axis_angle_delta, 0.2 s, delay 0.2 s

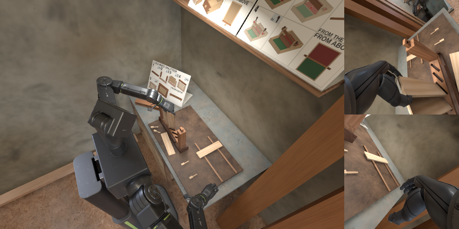R 400 -228 140, 34 -2 -94, 87 39 31, 62, tips 12 2 104, 18 76 106, 3 76 105, -11 77 102, -23 75 92. L 426 304 292, 25 20 -95, -59 81 1, 31, tips 12 -10 104, 13 -67 105, 5 -38 52, -9 -36 47, -18 -36 43. Base. Camera 112 -436 1278, 25 57 -78, 88 -46 -5

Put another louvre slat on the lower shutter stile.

right position: 0.0 0.0 0.0; rotation: 0.98 -0.20 0.07 0.1; thumb: 0.0 -0.1 0.0; index: 0.0 0.0 0.0; middle: 0.0 0.1 0.0; ring: 0.0 0.1 0.0; little: -0.1 0.3 -0.1
left position: 0.1 0.1 -0.5; rotation: -0.95 0.30 0.00 0.7; gripper: 1.7; thumb: 0.1 -1.2 -0.1; index: 0.1 1.1 -0.1; middle: 0.0 0.0 0.0; ring: 0.0 0.1 0.1; little: 0.0 0.0 0.0
base: 0.0 0.0 0.0
